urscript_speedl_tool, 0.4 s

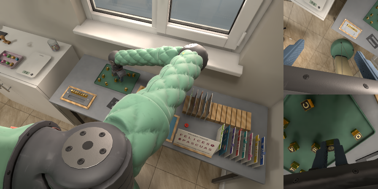R -186 961 714, 0 100 0, 61 0 -79, 15. L -716 368 684, 0 100 0, 100 0 -7, 110. Base. Camera 1783, -4 85 52, 100 4 0

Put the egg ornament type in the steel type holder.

speedl(in_tool([-0.119, -0.019, -0.097, 0.01, 0.00, -0.90]), a=5) # right
rq_move(255) # right
speedl(in_tool([-0.001, 0.000, -0.001, 0.00, 0.00, 0.00]), a=5) # left
rq_move(0) # left
set_base([0.000, 0.000, 0.000])
